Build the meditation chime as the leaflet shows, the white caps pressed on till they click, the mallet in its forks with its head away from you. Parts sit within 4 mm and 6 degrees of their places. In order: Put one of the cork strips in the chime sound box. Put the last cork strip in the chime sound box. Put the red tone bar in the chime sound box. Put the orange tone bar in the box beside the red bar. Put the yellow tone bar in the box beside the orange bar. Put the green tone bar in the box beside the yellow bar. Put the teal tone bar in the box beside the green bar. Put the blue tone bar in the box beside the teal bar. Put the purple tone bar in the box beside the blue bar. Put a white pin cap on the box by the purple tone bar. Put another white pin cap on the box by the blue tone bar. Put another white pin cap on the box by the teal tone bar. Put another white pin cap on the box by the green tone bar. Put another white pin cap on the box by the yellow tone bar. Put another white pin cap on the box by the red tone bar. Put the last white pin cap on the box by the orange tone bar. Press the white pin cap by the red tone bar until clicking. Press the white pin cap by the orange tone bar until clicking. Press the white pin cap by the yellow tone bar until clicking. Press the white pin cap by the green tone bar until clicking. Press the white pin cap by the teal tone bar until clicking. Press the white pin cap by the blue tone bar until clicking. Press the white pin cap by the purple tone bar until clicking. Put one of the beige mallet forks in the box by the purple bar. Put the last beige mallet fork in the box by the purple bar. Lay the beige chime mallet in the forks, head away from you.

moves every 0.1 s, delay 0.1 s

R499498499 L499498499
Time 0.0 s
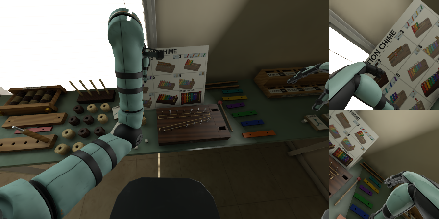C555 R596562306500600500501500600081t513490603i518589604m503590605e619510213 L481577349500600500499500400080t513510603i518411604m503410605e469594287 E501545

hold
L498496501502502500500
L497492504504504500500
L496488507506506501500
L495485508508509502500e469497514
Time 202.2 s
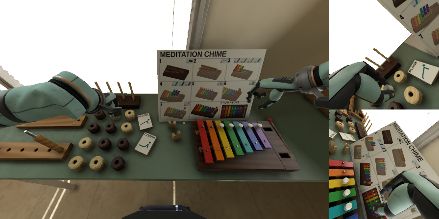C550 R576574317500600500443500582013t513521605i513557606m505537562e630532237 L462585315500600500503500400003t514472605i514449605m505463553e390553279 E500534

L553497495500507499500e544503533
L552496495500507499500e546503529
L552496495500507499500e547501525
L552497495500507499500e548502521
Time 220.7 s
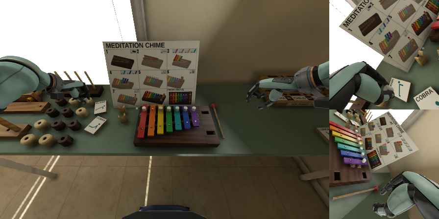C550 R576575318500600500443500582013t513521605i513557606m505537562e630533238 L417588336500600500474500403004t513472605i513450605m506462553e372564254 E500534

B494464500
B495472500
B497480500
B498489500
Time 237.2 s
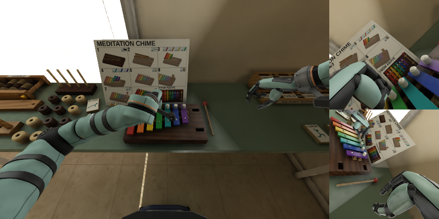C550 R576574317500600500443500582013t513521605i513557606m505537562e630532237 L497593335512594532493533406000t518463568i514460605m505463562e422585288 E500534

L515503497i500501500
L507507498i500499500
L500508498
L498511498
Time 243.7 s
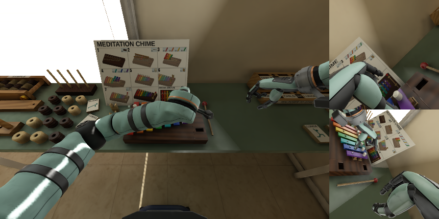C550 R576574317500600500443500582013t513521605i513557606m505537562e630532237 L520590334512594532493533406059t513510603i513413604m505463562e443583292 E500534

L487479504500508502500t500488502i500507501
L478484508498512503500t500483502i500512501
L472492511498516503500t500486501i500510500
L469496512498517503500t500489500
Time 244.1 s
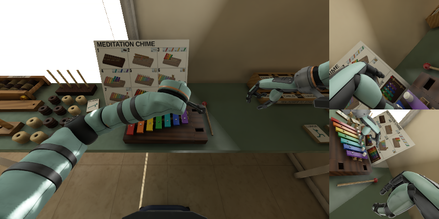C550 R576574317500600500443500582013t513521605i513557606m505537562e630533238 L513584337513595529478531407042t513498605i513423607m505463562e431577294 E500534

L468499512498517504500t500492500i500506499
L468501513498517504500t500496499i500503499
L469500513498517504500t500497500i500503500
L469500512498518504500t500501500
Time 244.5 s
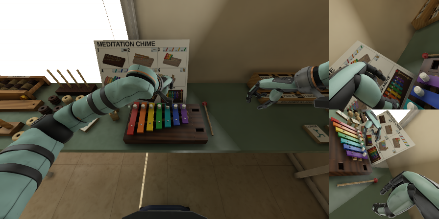C550 R576574317500600500443500582013t513521605i513557606m505537562e630532237 L500585343514596522453526416030t513489605i513430605m505463562e415574291 E500534

L468501511498518504500t500496500i500505500m500500499
L467501509498517504500t500499500i500502500m500501500
L468500508498517504500t500498500i500502500
L468501506498517504500t500501500m500500501
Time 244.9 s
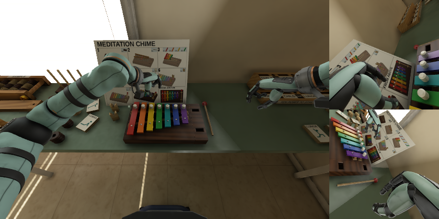C550 R576574317500600500443500582013t513521605i513557606m505537562e630532237 L486586348513598515431520431026t513487605i513433605m505464562e405572287 E500534

L467501504499517504500
L466501501499517504500
L466501499498518504500
L467501497498518504500
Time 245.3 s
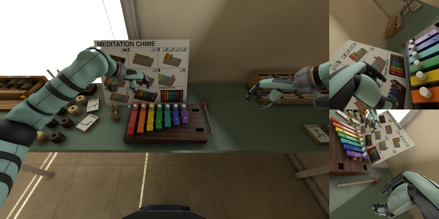C550 R576574317500600500443500582013t513521605i513557606m505537562e630532237 L471587349511599510414514451027t513488605i513433606m505463563e399570284 E500534

L468501495498517505500
L468501494498517505500
L468501493498517504500
L468502493498517504500
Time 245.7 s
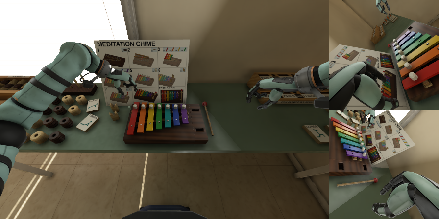C550 R576574317500600500443500582013t513521605i513557606m505537562e630532237 L457588347507600505403507476027t513488605i513433606m505463563e396567282 E500534

L468504494498517505500
L467509493498515505500
L469515493498513504500
L480520495
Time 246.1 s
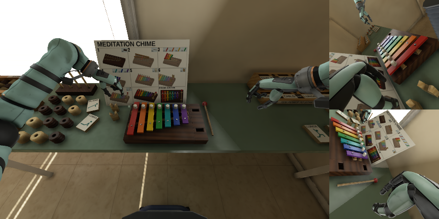C550 R576574317500600500443500582013t513521605i513557606m505537562e630532237 L442591345501600501400501500027t513488605i513433606m505463563e394566281 E500534

L492522498499502501500
L498514499
hold
hold
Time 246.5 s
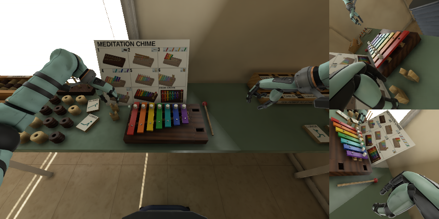C550 R576574317500600500443500582013t513521605i513557606m505537562e631532237 L439599344500600500400500504027t513488605i513433606m505463563e394569280 E500534

hold
hold
hold
L499508499501500500500
L498516500
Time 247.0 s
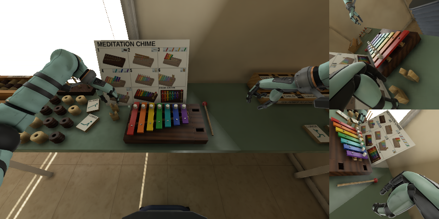C550 R576574317500600500443500582013t513521605i513557606m505537562e630532237 L439599344500600500400500504027t513488605i513433606m505463563e394570280 E500534

L499515500
L500511499
L500506499
hold
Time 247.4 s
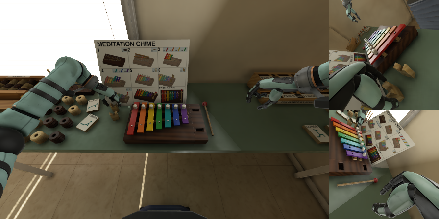C550 R576574317500600500443500582013t513521605i513557606m505537562e630532237 L438606344500600500400500504027t513488605i513433606m505463563e395573279 E500534

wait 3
Lt500497500i500503500
Lt500495500i500505500
Li500505500
Lt500495500i500506500
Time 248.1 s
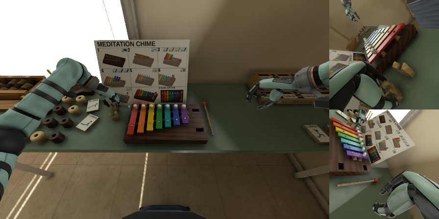C550 R576574317500600500443500582013t513521605i513557606m505537562e630532237 L438606344500600500400500504023t513485605i513436606m505463563e395573279 E500534

Lt500496500i500506500
Lt500495500i500506500
Lt500495500i500506500
Lt500498499i500504499
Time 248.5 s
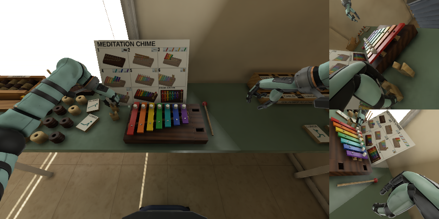C550 R576574317500600500443500582013t513521605i513557606m505537562e630532237 L438606344500600500400500504016t513481605i513442606m505463563e395573279 E500534

Lt501494499i501507498m500500498
Lt501489497i501511496m500500497
Li501510497
Lt501488497m500500497
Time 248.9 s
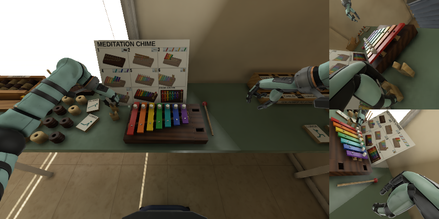C550 R576574317500600500443500582013t513521605i513557606m505537562e630532237 L438606344500600500400500504015t513481604i513443605m505463560e395573279 E500534

Li501510498m500500497
hold
hold
L499482499t500490498i502511497m500500497
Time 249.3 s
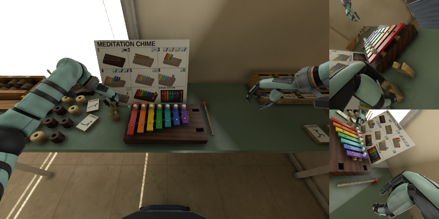C550 R576574317500600500443500582013t513521605i513557606m505537562e630532237 L438606344500600500400500504015t513480604i512443605m505463558e395573279 E500534

L500465499
L507456499
L515453501m500500498
L528461504
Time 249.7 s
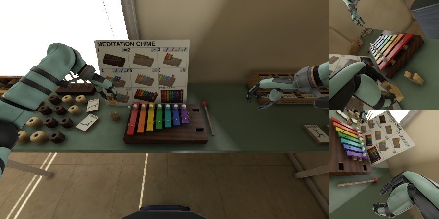C550 R576574317500600500443500582013t513521605i513557606m505537562e631532237 L442589345500600501400500504015t513481604i513443605m505463555e395564282 E500534

L542473507
L549483508500499499500m500499499
L551490508
L552493508
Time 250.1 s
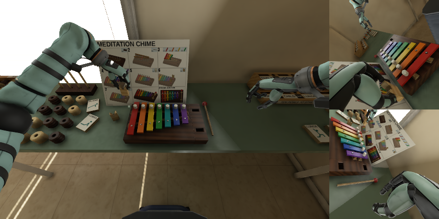C550 R576574317500600500443500582013t513521605i513557606m505537562e630532237 L462581349500600500400500503015t513481604i513443605m505462553e407559291 E500534

L552494506500499500500
L552494503
L553494500501499500500
L553494496
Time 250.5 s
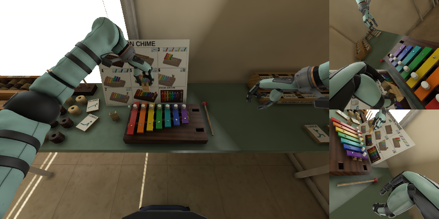C550 R576574317500600500443500582013t513521605i513557606m505537562e630532237 L486579351499600500400499502015t513481604i513443605m505462553e424557297 E500534

L551494491501499499500
L550494487
L550495484
L549495482500499499500
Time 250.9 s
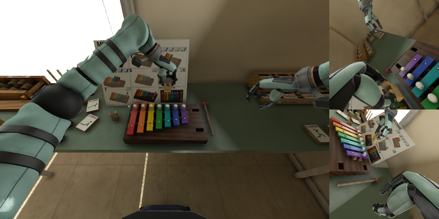C550 R576574317500600500443500582013t513521605i513557606m505537562e630532237 L509577346500600500400500501015t513481604i513443605m505462553e438555299 E500534

L549495482
L549501482
L546509483500499500500
L533524487
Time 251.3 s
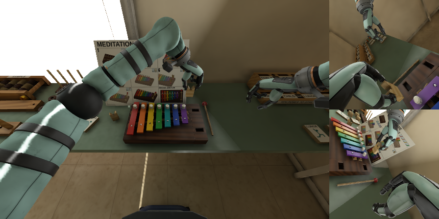C550 R576574317500600500443500582013t513521605i513557606m505537562e630532237 L531578339499600499400499500015t513481604i513443605m505462553e452554299 E500534

L519537492
L507536496
L500528498
L498514498
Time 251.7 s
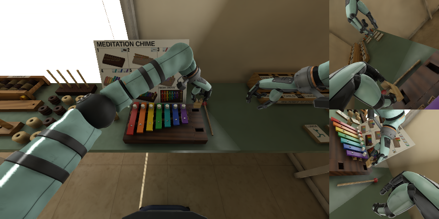C550 R576574317500600500443500582013t513521605i513557606m505537562e630532237 L536594337500600499400500500015t513481604i513443605m505462553e455563297 E500534

L499503498
hold
L499498499
hold
L497499499501500499500
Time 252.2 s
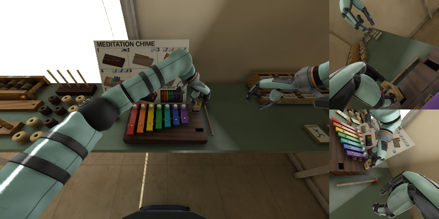C550 R576574317500600500443500582013t513521605i513557606m505537562e630532237 L536595337500600500400500500015t513481604i513443605m505462553e455564297 E500534

L496500499501500498500
L496501500
L497503499
L499503499
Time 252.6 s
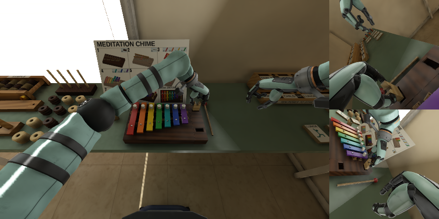C550 R576574317500600500443500582013t513521605i513557606m505537562e630532237 L536596337501600500400501500015t513481604i513443605m505462553e454565297 E500534

L499503499
L499503499
L499502498
L499502498
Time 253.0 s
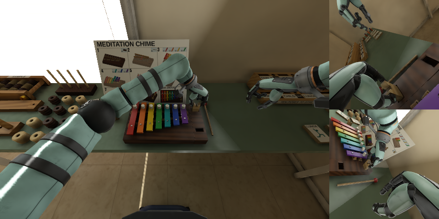C550 R576574317500600500443500582013t513521605i513557606m505537562e630532237 L536598337501600500400501500015t513481604i513443605m505462553e454566297 E500534

L499503499
L499503499
L499503499
hold
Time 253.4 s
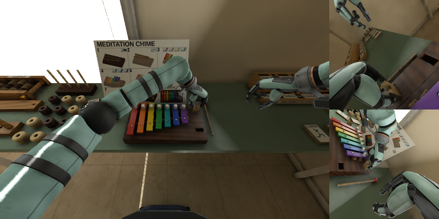C550 R576574317500600500443500582013t513521605i513557606m505537562e630532237 L536600337501600500400501500015t513481604i513443605m505462553e454567296 E500534

hold
hold
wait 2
L498498498
hold
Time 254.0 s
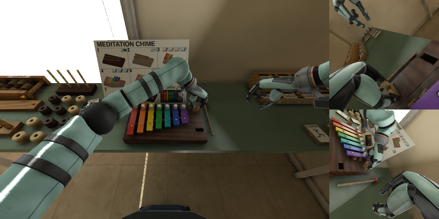C550 R576574317500600500443500582013t513521605i513557606m505537562e630532237 L536600337501600500400501500015t513481604i513443605m505462553e454568296 E500534

hold
L499498498500499500500t501492498i501508498
Lt500497500i500503500
Lt500501500i500499500
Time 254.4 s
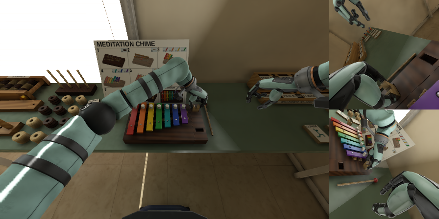C550 R576574317500600500443500582013t513521605i513557606m505537562e630532237 L536600337501600500400501499016t513481604i513443605m505462553e453568296 E500534

Lt500501500i500499500
L499498499500501500500t500502500i500498500
Lt500502500i500498500
L499495499t500506500i500493500m500500501
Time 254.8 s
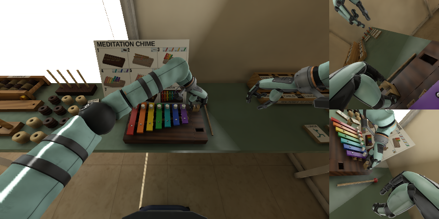C550 R576574317500600500443500582013t513521605i513557606m505537562e630532237 L536600337501600500400501500019t512483604i513441606m505462553e454567296 E500534

L499491499m500501505
L499489498m500500505
L499488498m500500505
L498487499m500500505
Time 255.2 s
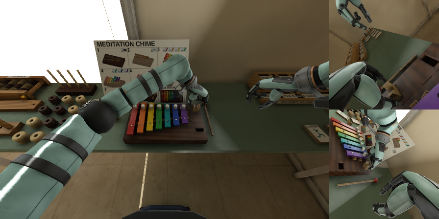C550 R576574317500600500443500582013t513521605i513557606m505537562e630532237 L536597337501600500400501500027t512488604i513434606m505463557e454565297 E500534

L498486499
L496478498500499500500m500501503
L490471498500498500500
L473475497500496500500
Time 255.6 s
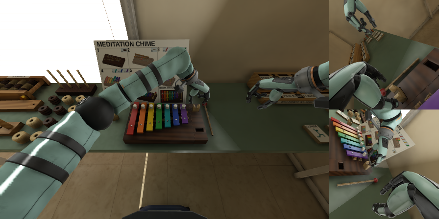C550 R576574317500600500443500582013t513521605i513557606m505537562e630532237 L534589337501600500400501499027t512488604i513434606m505463562e452561298 E500534

L456485496500494500500
L448494495500493500500
L446499495499493500500
L446501495499493500500
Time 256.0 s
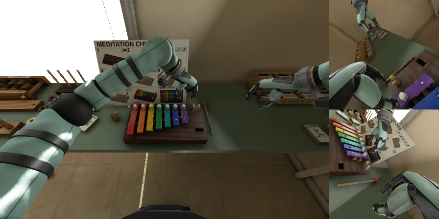C550 R576574317500600500443500582013t513521605i513557606m505537562e630532237 L516584336501600501401501489027t512488604i513434606m505464562e430563298 E500534

L447503495499493501500
L447503496499493501500
L446502496499493500500
L446503495499493500500
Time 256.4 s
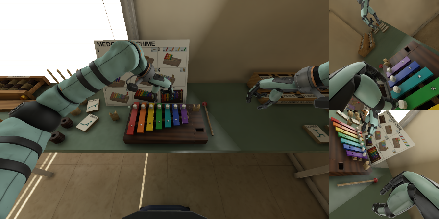C550 R576574317500600500443500582013t513521605i513557606m505537562e630532237 L493585334501600501402501478027t512488604i513434606m505464562e409565291 E500534

L446503495499493501500
L446502495499493501500
L447503496500493501500
L447503496500493500500
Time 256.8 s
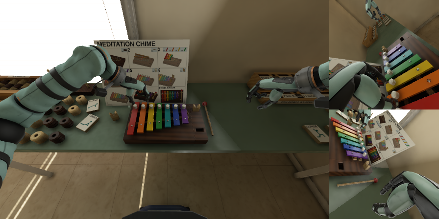C550 R576574317500600500443500582013t513521605i513557606m505537562e630532237 L467587332500600501406501466027t512488604i513434606m505464562e392564279 E500534

L447504496499493500500
L450510496499494501500
L456516496500495501500
L473521497
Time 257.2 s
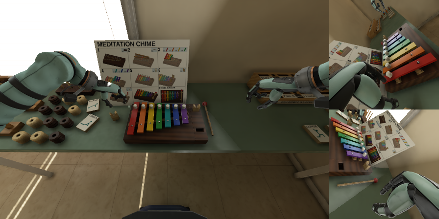C550 R576574317500600500443500582013t513521605i513557606m505537562e631532237 L447591331500600500409501459027t512488604i513434606m505464562e380564266 E500534

L490523498
L498514499
hold
hold
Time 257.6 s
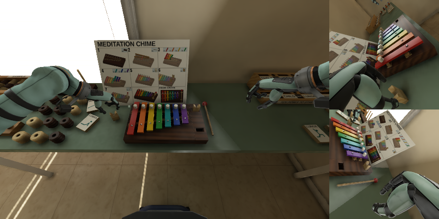C550 R576574317500600500443500582013t513521605i513557606m505537562e631532237 L442599331500600500410500457027t512488604i513434606m505464562e379567264 E500534

hold
L500499499
hold
L501499500
L501499500
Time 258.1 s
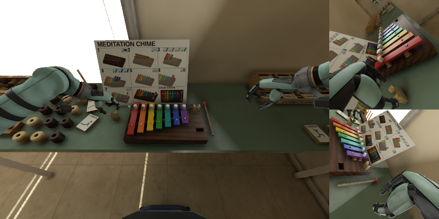C550 R576574317500600500443500582013t513521605i513557606m505537562e631532237 L442599331500600500410500457027t512488604i513434606m505464562e379567264 E500534

hold
hold
L499507500
L499516501499500500500
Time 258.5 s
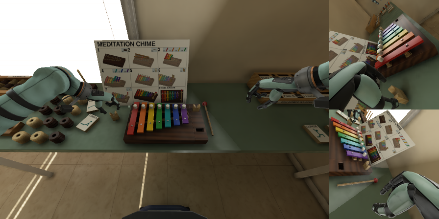C550 R576574317500600500443500582013t513521605i513557606m505537562e630532238 L442601331500600500410500457027t512488604i513434606m505464562e379568264 E500534

L499515500
L499511499
hold
L500500499
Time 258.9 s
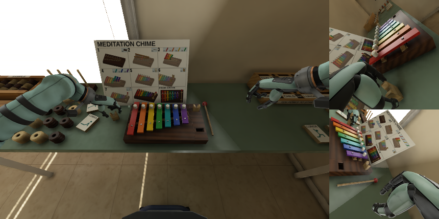C550 R576574317500600500443500582013t513521605i513557606m505537562e631532237 L442606331500600499410500457027t512488604i513434606m505464562e380571264 E500534

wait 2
Lt500495500i500505500
hold
Lt500495500i500506500
Lt500495500i500506500
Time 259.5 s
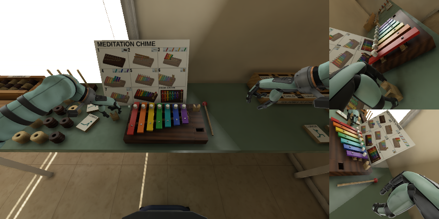C550 R576574317500600500443500582013t513521605i513557606m505537562e631532237 L442606331500600499410500457021t512485604i513438606m505464562e380571264 E500534

Li500506500
Lt500496500i500506500
Lt500499500i500503500
Lt501495499i501506498m500500499
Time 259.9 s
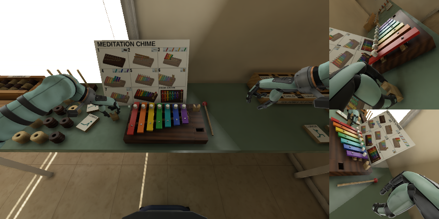C550 R576574317500600500443500582013t513521605i513557606m505537562e630532237 L442606331500600499410500457017t512482605i513442606m505464562e380571264 E500534

Lt501490498i501510497m500500497
Lt501489498i501510497
Lt501488497i501510497m500500497
Lm500500497
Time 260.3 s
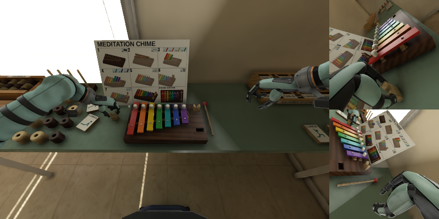C550 R576574317500600500443500582013t513521605i513557606m505537562e631532237 L442606331500600499410500457015t513481604i512444605m505464559e380571264 E500534

hold
Lt501490498m500500497
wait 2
Lt500490498i502511498m500500498
L500498499
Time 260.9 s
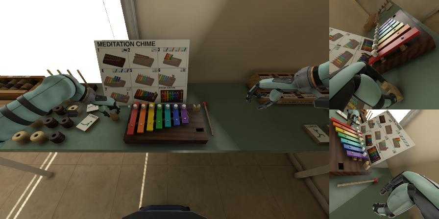C550 R576574317500600500443500582013t513521605i513557606m505537562e631532237 L442606331500600499410500457015t513481604i513443605m506464555e380571264 E500534

hold
Lm500499498
L499498499
hold
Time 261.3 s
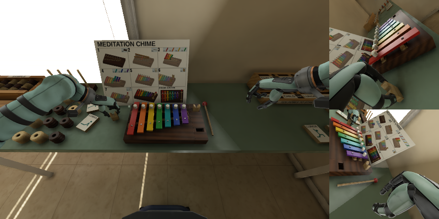C550 R576574317500600500443500582013t513521605i513557606m505537562e630532237 L442606331500600499410500457015t512481604i513443606m506463553e380571264 E500534

L500496499
L500482499
L500466499
L501454498500502500500
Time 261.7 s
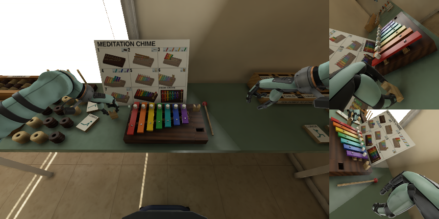C550 R576574317500600500443500582013t513521605i513557606m505537562e631532237 L442599331500600500410500457015t512481604i513443606m506463553e379567264 E500534

L505448497500506500500
L515450496500508500500
L528457494500508500500
L540472490500508500500
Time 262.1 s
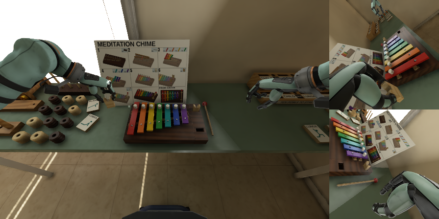C550 R576574317500600500443500582013t513521605i513557606m505537562e631533238 L449578330500600500406500467015t512481604i513443606m506463553e383557271 E500534

L548485488500509500500
L552493487500509499500
L553497487500509499500
L553499487500509499500
